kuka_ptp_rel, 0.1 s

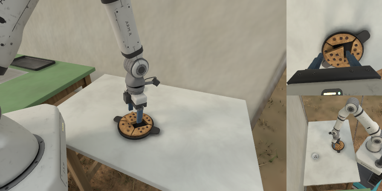R joints -19 39 126 14 18 3, 436 148 47, -6 6 -100, 4 -100 -6, 75. Torso joints 577. Base. Camera 270 -317 469, 34 76 -56, 90 -43 -3

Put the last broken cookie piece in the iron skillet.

; hold
